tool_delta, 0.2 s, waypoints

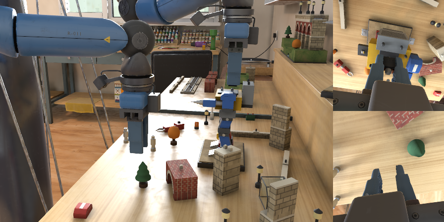R -60 272 655, 0 100 0, -20 0 -98, 27. L 153 142 732, 0 100 1, -21 0 -98, 19. Base. Camera 1138, 0 29 96, 100 0 0

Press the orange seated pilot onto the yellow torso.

R500500500 L500500501500500500481 B500500500
